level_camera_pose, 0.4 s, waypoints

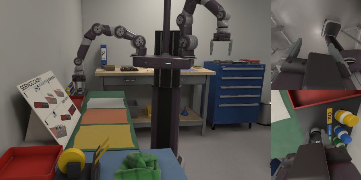R -422 381 1626, 0 100 0, -99 0 -12, 37. L 526 76 1365, 1 100 0, -93 1 36, 94. Base. Camera 431, 0 22 97, 100 -1 0
R394595656500600500401500488037 L631519591501600500407501536094 B500500500

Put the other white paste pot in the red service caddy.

R395597656501600500401501488030 L631519591500600500406500535094
